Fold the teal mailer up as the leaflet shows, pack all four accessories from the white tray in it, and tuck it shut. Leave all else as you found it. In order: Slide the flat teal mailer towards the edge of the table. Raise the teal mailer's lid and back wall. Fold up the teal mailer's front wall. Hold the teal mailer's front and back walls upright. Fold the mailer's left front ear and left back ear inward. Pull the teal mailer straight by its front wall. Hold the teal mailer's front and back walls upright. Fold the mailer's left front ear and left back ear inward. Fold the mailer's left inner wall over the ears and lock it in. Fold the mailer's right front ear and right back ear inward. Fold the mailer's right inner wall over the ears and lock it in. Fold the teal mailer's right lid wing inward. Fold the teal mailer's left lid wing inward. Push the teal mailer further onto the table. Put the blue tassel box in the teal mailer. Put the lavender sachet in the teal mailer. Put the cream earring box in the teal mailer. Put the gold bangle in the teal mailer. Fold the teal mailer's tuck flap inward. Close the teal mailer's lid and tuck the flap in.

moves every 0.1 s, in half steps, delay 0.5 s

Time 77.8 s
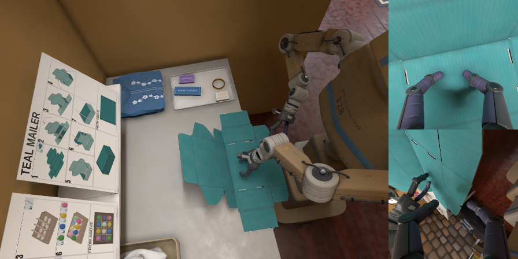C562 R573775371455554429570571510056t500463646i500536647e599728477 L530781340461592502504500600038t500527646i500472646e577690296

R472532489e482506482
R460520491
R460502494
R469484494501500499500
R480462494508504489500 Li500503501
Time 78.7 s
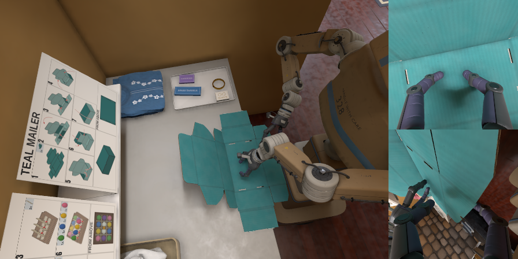C562 R565781369454554429570571509075t500454646i500545647e595729474 L530781340461592502504500600038t500527646i500473647e577690296

R451460496516508476500i500494499 Lt500499501
R436468496511504472500i500492499
R431484496509502469500i500489500
R428494493507502470500i500487500 Li500503502
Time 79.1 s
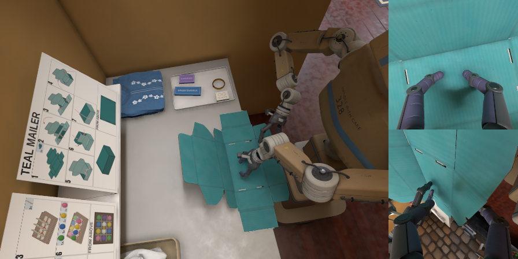C562 R562772368457565437578562510079t500454646i500549647e584721471 L530781340461592502504500600038t500528646i500473647e577690296

R428502490504500473500i500486501
R431508490503500477500i500485501e482480465
R434520490504500479500i500486501
R443524491503500483500i500487500
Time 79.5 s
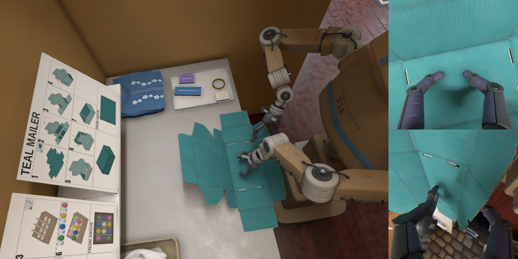C562 R554765367466576444587547511083t500454646i500554646e568703461 L530781340461592502504500600038t500528646i500473646e577690296

R466516494
Ri500488500
hold
Lt500499500
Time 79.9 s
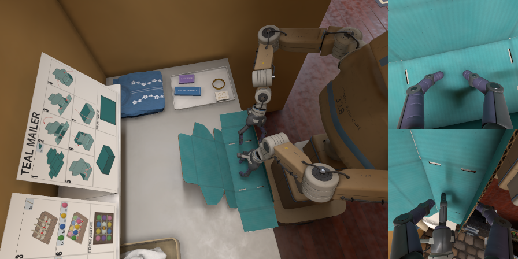C562 R540766366482583447595528512078t500454646i500548646e563697455 L530781340461592502504500600038t500528646i500473646e577690296

R503498500
R524486501499500510500
R547474504499500518500
R561474507497500523500i500494500 Lt500498501
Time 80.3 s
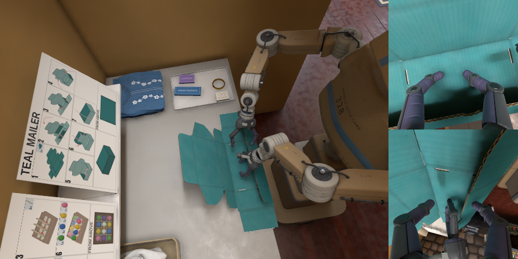C562 R533769365490585448597520513075t500454646i500546646e561697449 L530781340461592502504500600038t500528646i500473646e577690296

R566482510497500523500i500497500
R566488518497500523500i500499500
R558494535497500523500i500502500
R537504571497500520500i500504500
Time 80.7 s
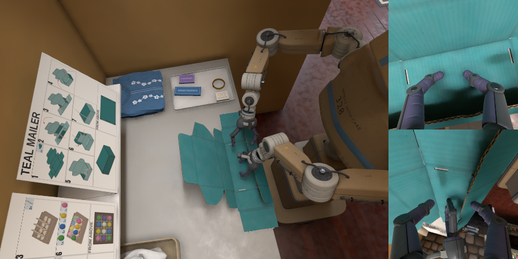C562 R534769365489585448597520513073t500454646i500543647e562697451 L530781340461592501504500600038t500528646i500473646e577690296

R514516596496500510500i500507500
R499524600490504493500i500506500
R490530589482510476500
R486528562477516460500
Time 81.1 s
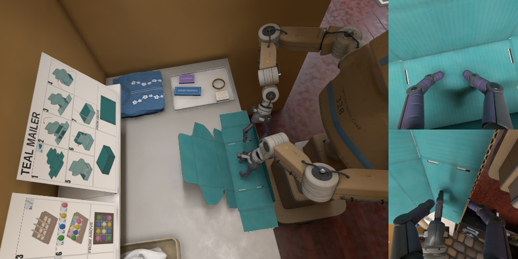C562 R547764368474580447592538512067t500454646i500538647e565698459 L530781340461592501504500600038t500528646i500473646e577690296

R484524541475518452500 Lt500498500
R484522530473518448500i500501500
R487520527476516453500
R496512516487510473500
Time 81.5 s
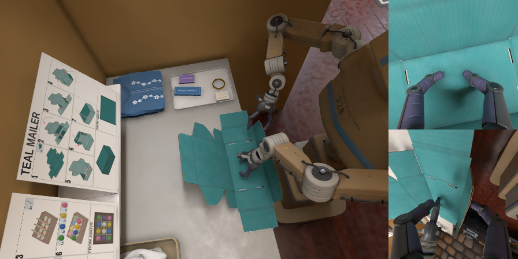C562 R552767386468577444589544509073t500454646i500543647e580701479 L530781340461592501504500600038t500527646i500473647e577690296

hold
hold
hold
R500498497 Lt500498501
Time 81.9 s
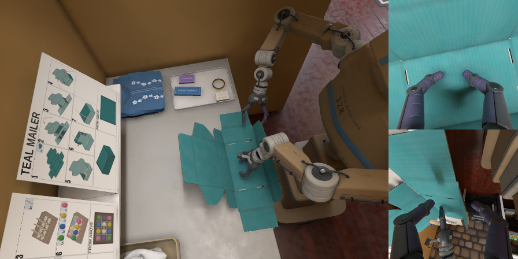C562 R549772396482574435598518493075t500454646i500545647e588700485 L530781340461592501504500600038t500528646i500473647e577690296

Rt500499500i500502500
Rt500488500i500513500
Rt500468496i500533496 Li500504501
Rt500454486i500544488
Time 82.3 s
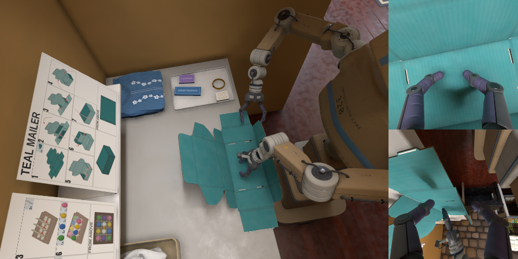C562 R548774399490571430599500486075t500454646i500545647e588701486 L530781340461592501504500600038t500528646i500473647e577690296

Rt500460482i500543482
Rt500476485i500528484
Rt500489492 Lt500498500
hold
Rt500496496
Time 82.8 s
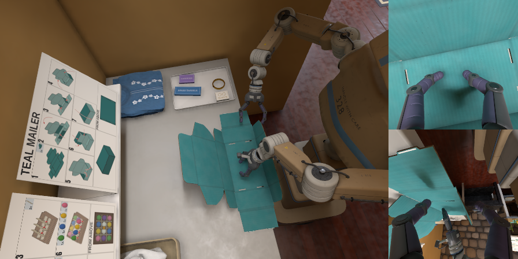C562 R548774398490571430599500486089t500447646i500552647e588701485 L530781340461592501504500600038t500527646i500473647e577690296

Rt500499498
R484502496e486496492 Li500505501
R435516486499500499500
R393528474497498500500
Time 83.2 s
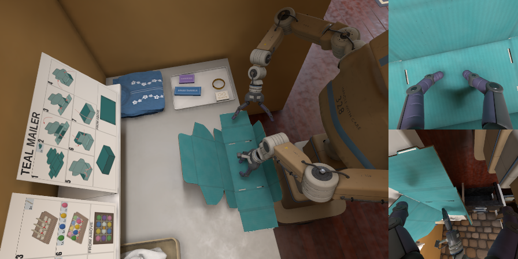C562 R548774398490571430599501486126t500405632i500599631e588701485 L530781340461592502504500600038t500527646i500473647e577690296

R395528466497496500500
R421522463496494501500
R458514463497490503500i500504498
R483510458500482503500i500504497
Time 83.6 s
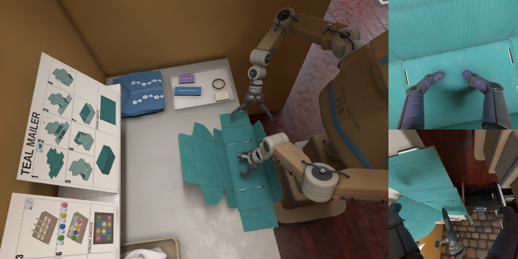C562 R547775398490571430599500487126t500399627i500599631e587701485 L530781340461592501504500600038t500527646i500473646e577690296

R501506448501468501500i500502498
R509504441501458501500
R513500439500458500500
R520498441500466500500i500501499
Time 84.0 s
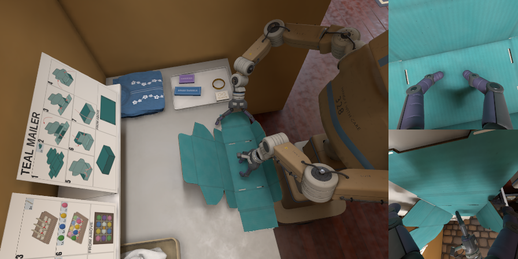C562 R528780392493569428600499490126t500399627i500599631e574705470 L530781340461592502504500600038t500528646i500473646e577690296

R530496462
R534496477500502500500i500502498
R523490483496520499500 Li500505502
R510486482492526497500
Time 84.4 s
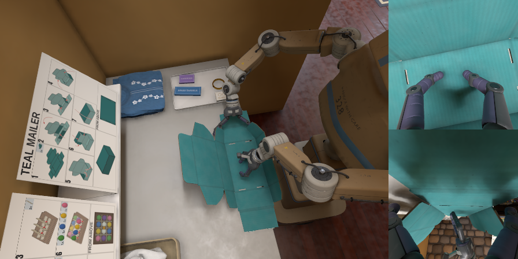C562 R526782383508568427599500512126t500398626i500602629e566705455 L530781340461592501504500600038t500527646i500473646e577690296

R501488487494518500500i500503498
Rt500501500
R500496494 Lt500498501
Rt500501500
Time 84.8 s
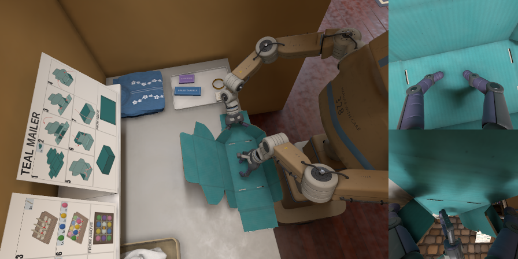C562 R531782374518568428597500525126t500398626i500602629e563705448 L530781340461592502504500600038t500528646i500473646e577690296

Ri500498501
R501496496t500503503i500493506
R501494496t500507506i500487510
R501492496500500500500t500512509i500482513
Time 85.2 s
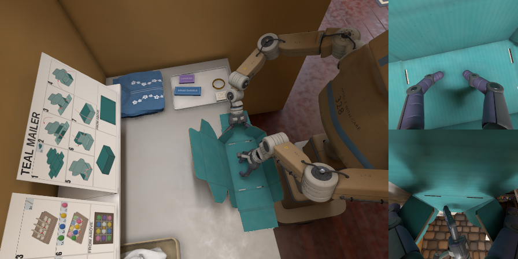C562 R532780372510565424599500513126t500398626i500605627e566708455 L530781340461592501504500600038t500528646i500473647e577690296

R501492496t500512508i500482512 Li500506501
R501492493t500512507i500483510 Lt500498500
R503492492t500510506i500486508
R503492492t500509506i500487507
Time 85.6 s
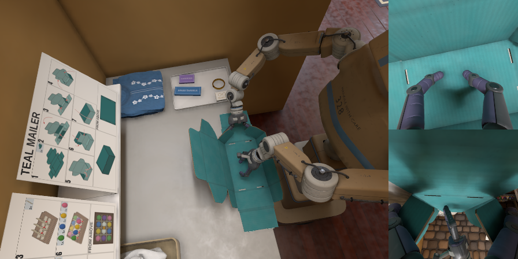C562 R532780372510564424599500513126t500400627i500603628e566708455 L530781340461592501504500600038t500527646i500473647e577690296

R501492493t500513508i500483507
R500492494t500513508i500483507
R500490494t500512507i500483507
R500490494
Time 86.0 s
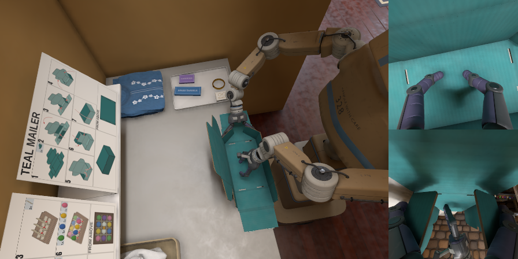C562 R532779373510564424599500513126t500409634i500592636e566707455 L530781340461592501504500600038t500527646i500473647e577690296

R500490494t500511505
hold
hold
R500494494 L510506496
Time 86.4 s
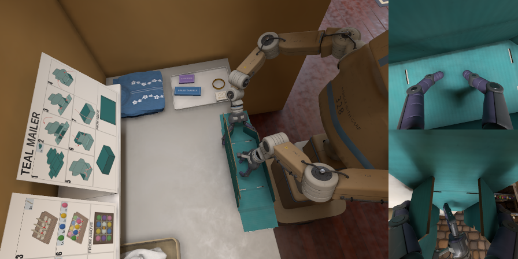C562 R532778372510564424599500513126t500415638i500587638e566707456 L530781340461592501504500600038t500528646i500473647e577690296

R500498494 L516484493501498496500
R501502496t500510505i500482508 L524470487507492493500i500505500
R507506499 L528460483513484490500t500501500i500499499
L533466476521472482500i500496499
R506508500 L531478469528460475500t500502500
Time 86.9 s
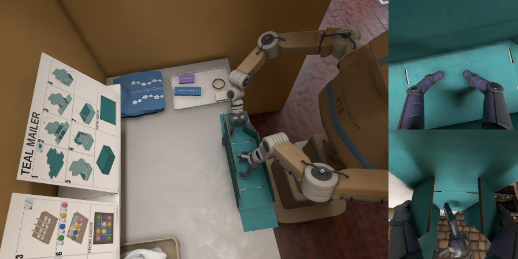C562 R532778373509565424599501512126t500415639i500587638e567707456 L530781340461592501504500600038t500527646i500473647e577690296

L528486466531456472500i500496500
R506510500t500509504i500486506 L527488462533452467500i500498500
Ri500486506 L520492449540444463500
Rt500509504i500487506 L511496429548432458500
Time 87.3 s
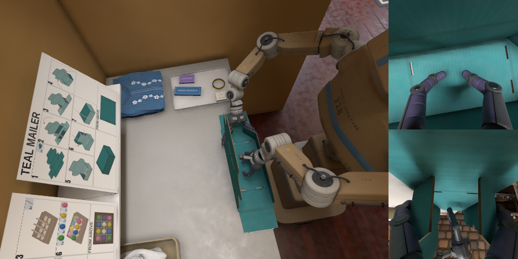C562 R531778372509564424599501513126t500416639i500586639e566707456 L534776338466594504498496600031t500526646i500478647e576687290

Rt500511505i500485507 L506500412552426453500
Rt500512506i500482508 L503500407552428451500
L504502402554428452500
L506508398552428453500
